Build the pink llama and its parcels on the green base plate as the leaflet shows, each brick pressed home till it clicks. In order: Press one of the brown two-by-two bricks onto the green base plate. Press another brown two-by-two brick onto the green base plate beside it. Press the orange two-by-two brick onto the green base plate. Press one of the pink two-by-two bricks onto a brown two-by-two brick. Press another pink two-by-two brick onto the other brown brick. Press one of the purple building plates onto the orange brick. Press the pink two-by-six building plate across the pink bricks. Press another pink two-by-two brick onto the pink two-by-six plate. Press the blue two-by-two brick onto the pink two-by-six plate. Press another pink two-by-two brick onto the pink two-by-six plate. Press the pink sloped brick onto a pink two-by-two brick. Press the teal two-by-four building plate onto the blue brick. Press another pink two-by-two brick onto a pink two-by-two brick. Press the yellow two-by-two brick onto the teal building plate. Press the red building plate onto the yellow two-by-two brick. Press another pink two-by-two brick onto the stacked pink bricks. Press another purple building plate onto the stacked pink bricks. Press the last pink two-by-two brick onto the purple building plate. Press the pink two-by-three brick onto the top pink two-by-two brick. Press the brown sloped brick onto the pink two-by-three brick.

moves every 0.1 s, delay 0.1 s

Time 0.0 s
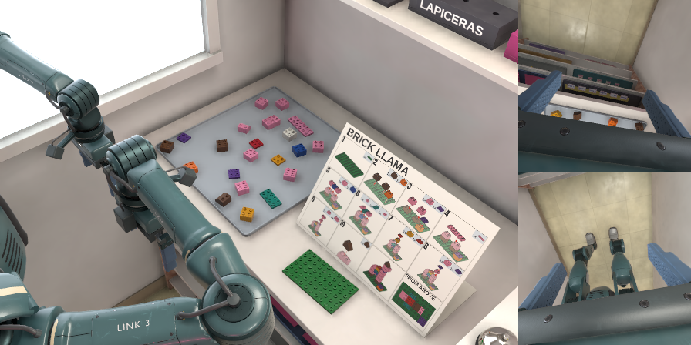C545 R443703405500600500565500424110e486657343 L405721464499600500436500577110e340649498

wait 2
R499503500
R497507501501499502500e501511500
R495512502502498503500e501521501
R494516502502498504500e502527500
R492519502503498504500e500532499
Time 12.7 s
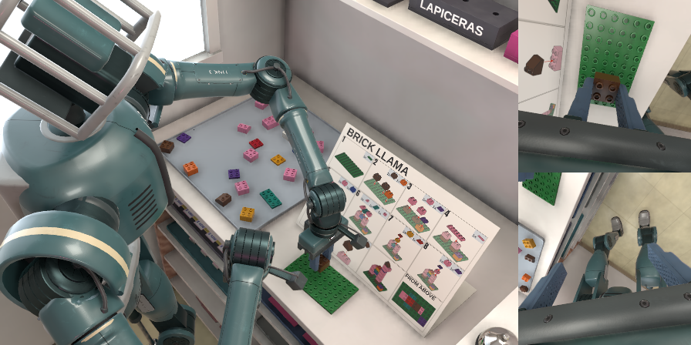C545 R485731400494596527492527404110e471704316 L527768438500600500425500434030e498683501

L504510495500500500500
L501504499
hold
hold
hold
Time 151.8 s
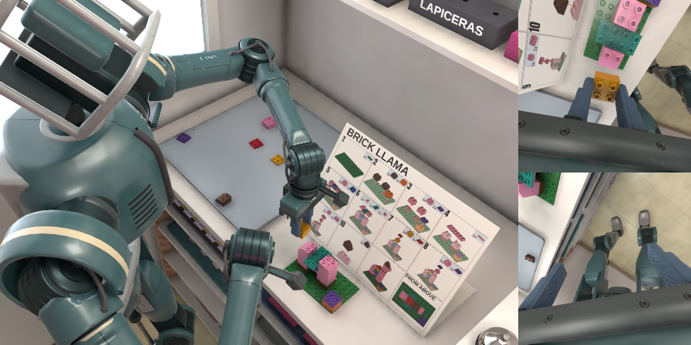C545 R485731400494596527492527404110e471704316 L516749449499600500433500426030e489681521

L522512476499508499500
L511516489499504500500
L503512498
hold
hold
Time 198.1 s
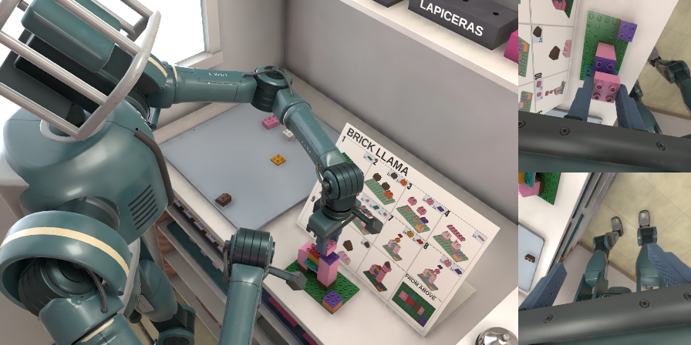C545 R485731399494596527492527404110e471704316 L528746435494600507426500433030e498686499

hold
L500500500500501500500
L500500500
hold
hold
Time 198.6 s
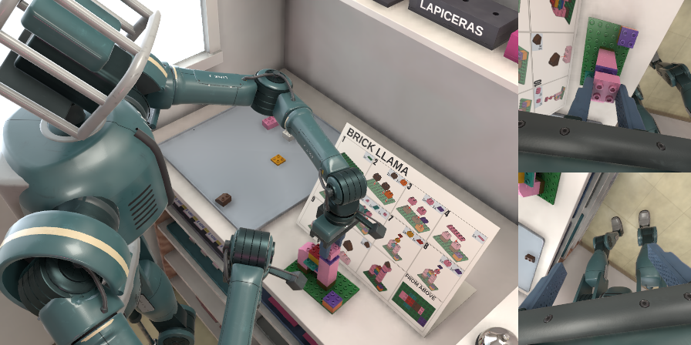C545 R485731400494596527492527404110e471704316 L530748435494600507426500433030e498687498

L500503500
L500505500
L500505500
hold
hold
hold
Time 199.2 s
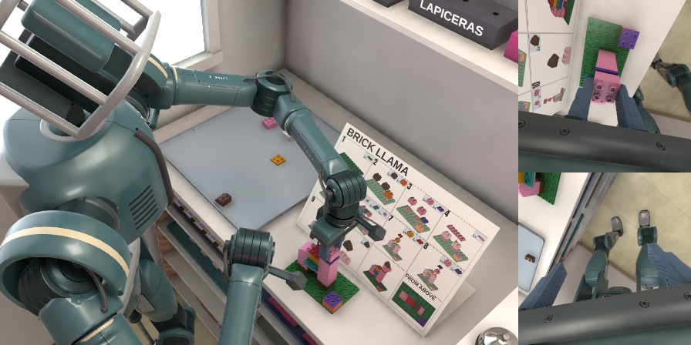C545 R485731400494596527492527404110e471704316 L530750435494600507426500433030e498688497

hold
L501502501
L501503501
L501503501
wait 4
L500504501
L500508501
L500510501
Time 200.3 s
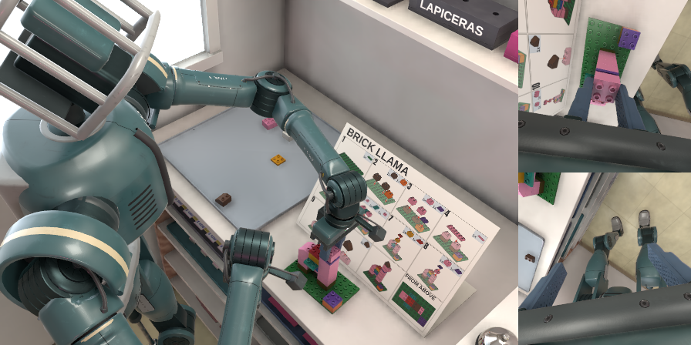C545 R485731400494596527492527404110e471704316 L530750435494600506426500433030e498688497

L500511501
L500510501
hold
hold
L500505501
L500502501500500500514
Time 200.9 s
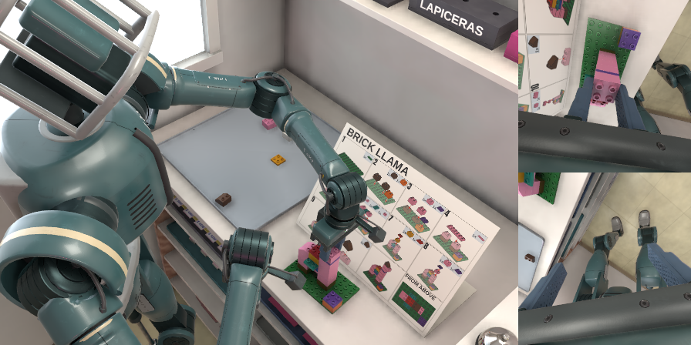C545 R485731400494596527492527404110e471704316 L530751435494600506426500433030e498688497

L500501501
hold
L499499500500500499500
L500498500
L500492500
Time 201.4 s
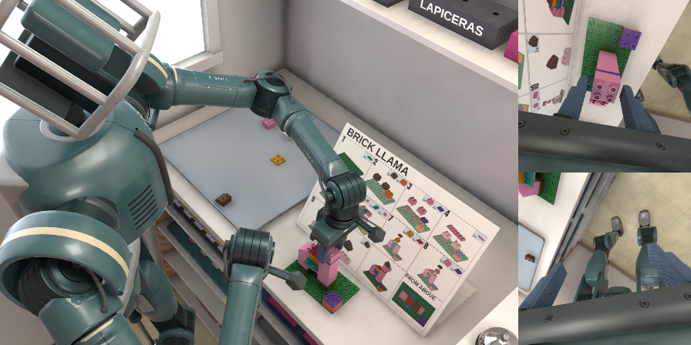C545 R485731400494596527492527404110e471704316 L530751435494600507426500433044e498689498

L500483502
L496475513500499500500
L491474526500498500500
L487485541500494500500e486489541
L485498549499489500500
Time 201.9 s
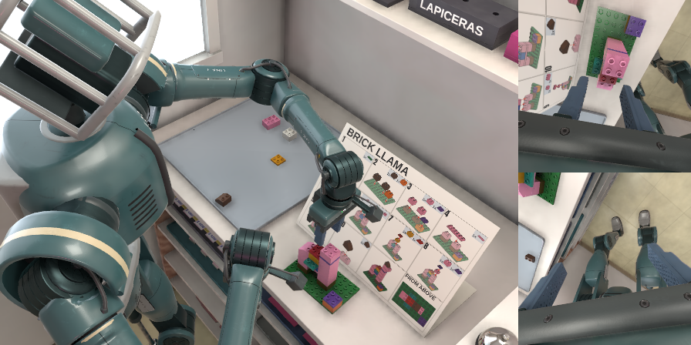C545 R485731400494596527492527404110e471704316 L527741442495600506427501431044e497684504

L483507554499485500500
L483510553499484500500
L483511554500483500500
L483511554500483499500
L484511553500483499500
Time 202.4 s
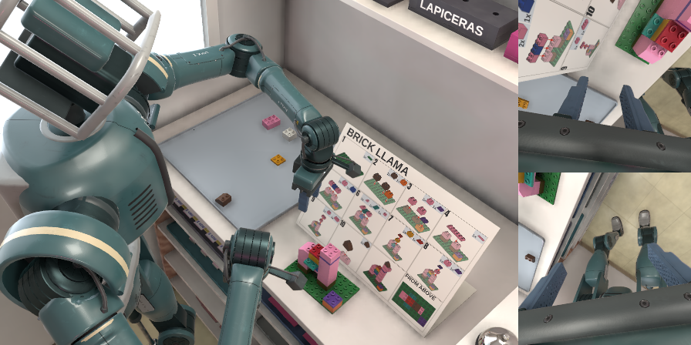C545 R485731400494596527492527404110e471704316 L519745470494600504449500414044e482683528

L484511554500483499500
L484511554500482499500
L485510554500483499500
L486510554500483499500
L488510555500483499500
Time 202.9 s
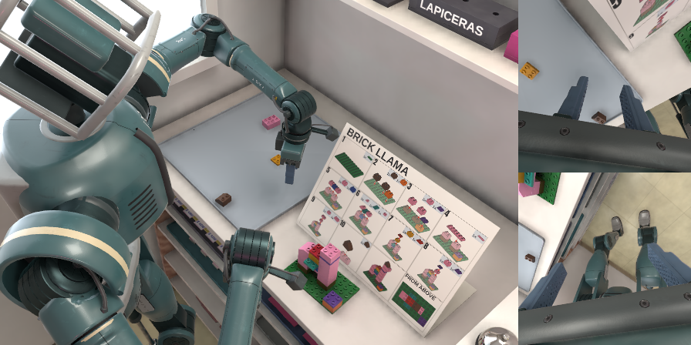C545 R485731400494596527492527404110e471704316 L511751498495600501478500403044e461679545

L490511555500483499500
L491511556500483499500
L492511556500482499500
L493510556500483499500
L494510555500483499500
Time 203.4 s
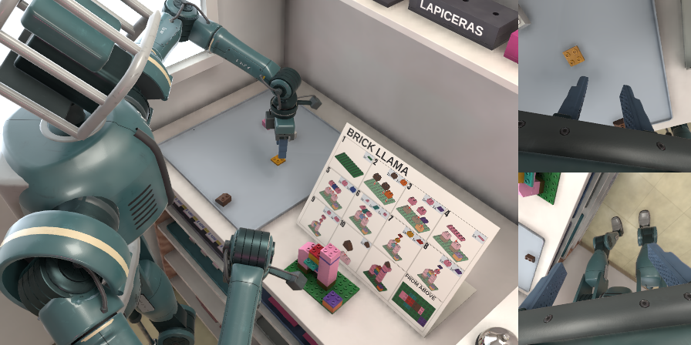C545 R485731400494596527492527404110e471704316 L506756526497600500509500400044e444673552

L495510555500483499500
L495510556501482499500
L495510556501483499500
L494511555501483499500
L494512555501483499500
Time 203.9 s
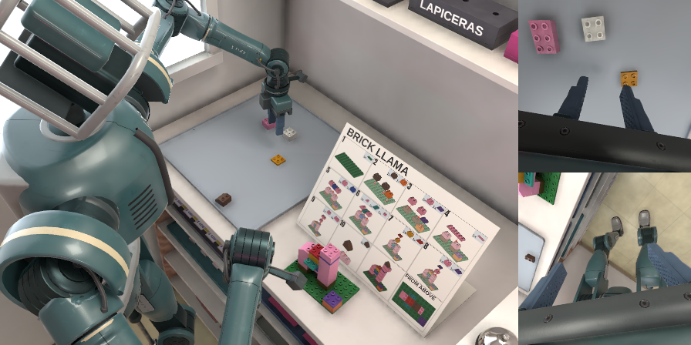C545 R485731400494596527492527404110e471704316 L503762555498600499539500408044e438670553

L495514553501486499500
L496516548500490499500
L497517535500494499500
L498515520501497499500
L499509508
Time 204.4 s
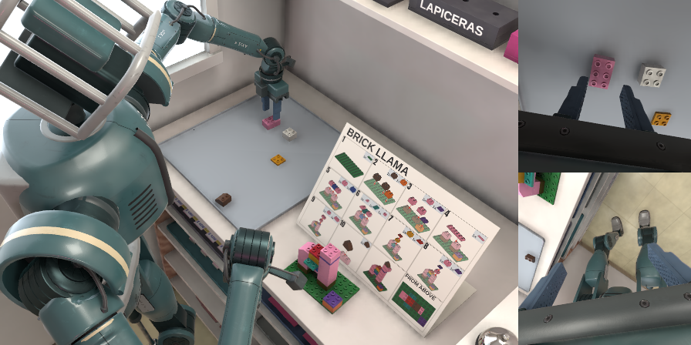C545 R485731400494596527492527404110e471704316 L501770578500600499556499417044e442675552

L500503502
hold
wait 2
L500506500e505500499
L501513500
L502517500
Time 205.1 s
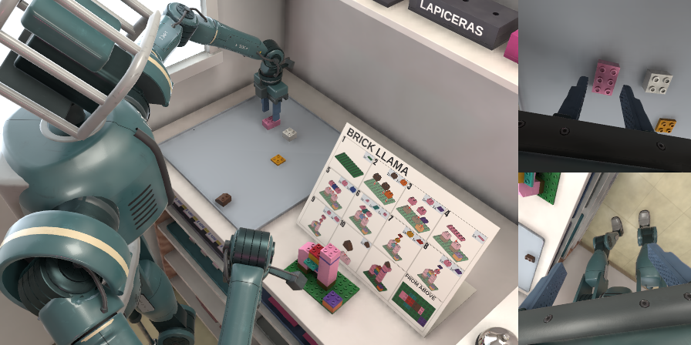C545 R485731400494596527492527404110e471704316 L500772579500600500557500418044e443676552

L500518500
L500513500
L500506500
L500502500
hold
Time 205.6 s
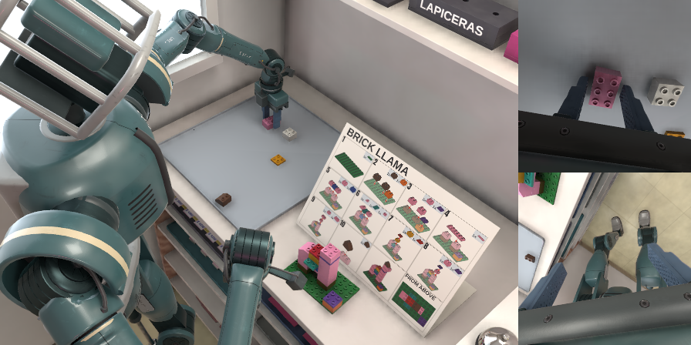C545 R485731400494596527492527404110e471704316 L501779579500600500557500418044e447680550

L500500500500500500460
L500500500500500500460
L500500500500500500460
hold
hold
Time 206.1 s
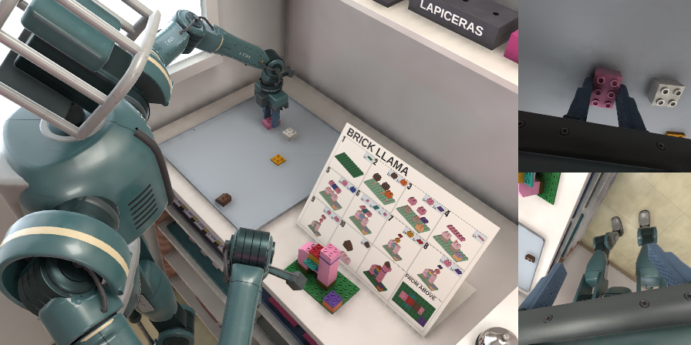C545 R485731400494596527492527404110e471704316 L501779579500600500557500418031e447680550

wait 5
L500492500
L500482498
L501470487500502500500
L503464473500504500500
L504467460500509500500
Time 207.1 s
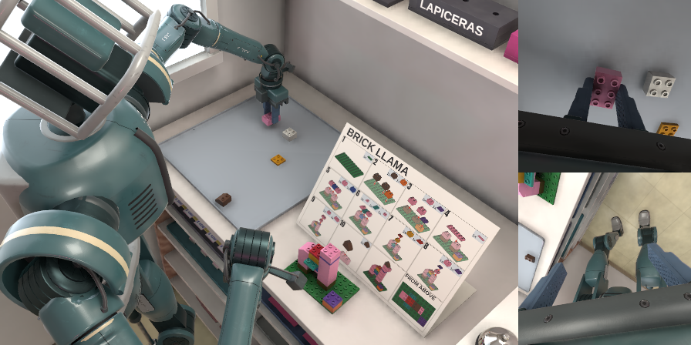C545 R485731400494596527492527404110e471704316 L501772577500600500556500417030e444676552

L505476451499513501500
L506484445499516501500
L507488443499517501500
L506489443500517500500
L506490443500517500500
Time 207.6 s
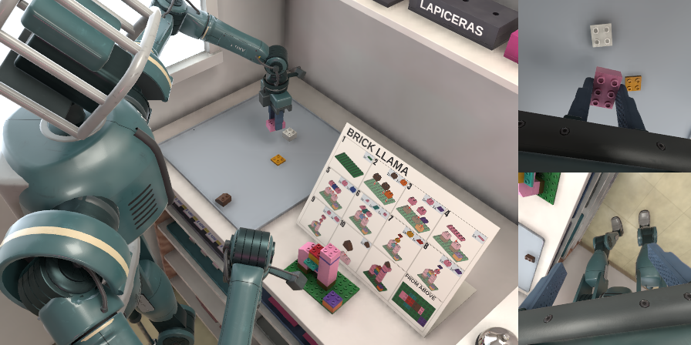C545 R485731400494596527492527404110e471704316 L504760553500600500535500406030e437670553

L506490443500517500500
L506490443499516501500
L507490443499516500500
L508490443500517500500
L509490444500517500500e528508492
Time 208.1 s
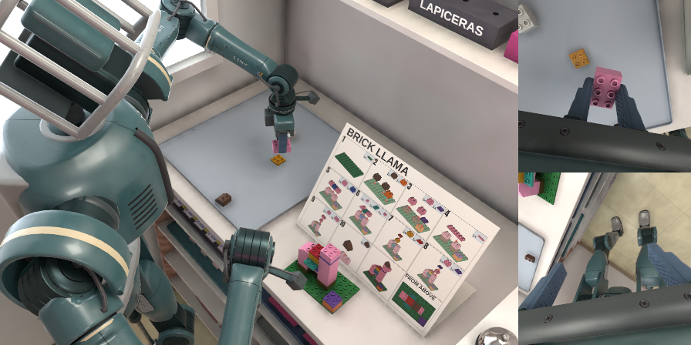C545 R485731400494596527492527404110e471704316 L507755523500600500506500400030e443672552

L510489444500517501500e534510488
L512489445500517500500
L513490444499517500500
L515489444499517500500
L516489445500517501500
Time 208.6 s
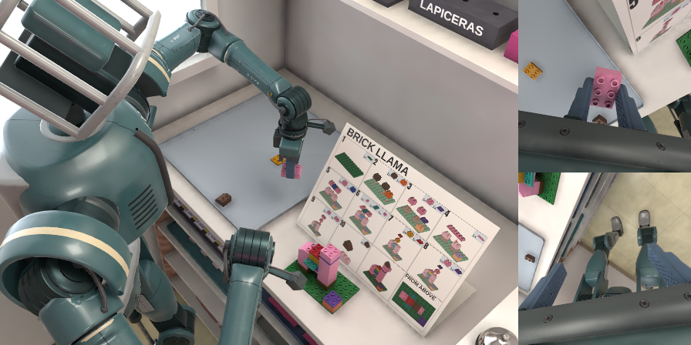C545 R485731400494596527492527404110e471704316 L512749494500600500476500403030e460678546

L517489445500516500500
L517490445500516500500e541504467
L517489446500517500500
L517489446500517500500
L517490446499517500500
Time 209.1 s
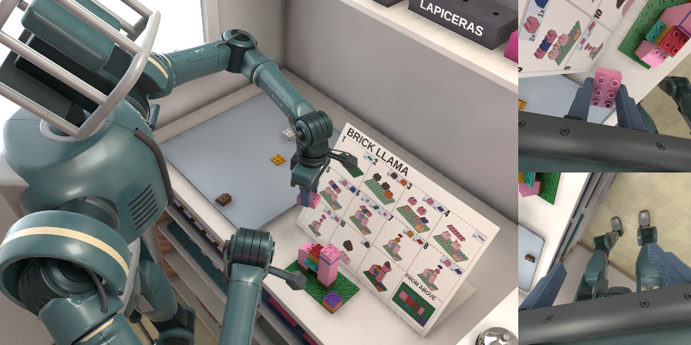C545 R485731400494596527492527404110e471704316 L521743466500600501448500415030e481682529

L517491445499516500500
L517495446500514500500
L515500450500511499500
L511507465
L507510480499502499500
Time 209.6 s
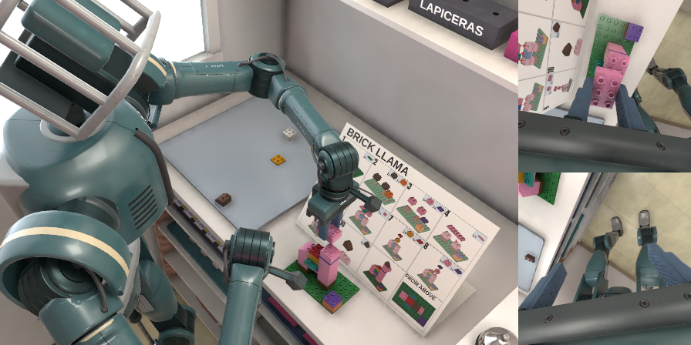C545 R485731399494596527492527404110e471704316 L529740438500600501427500431030e497683506

L503509493
hold
L500501500500500500500
hold
hold
L500503500
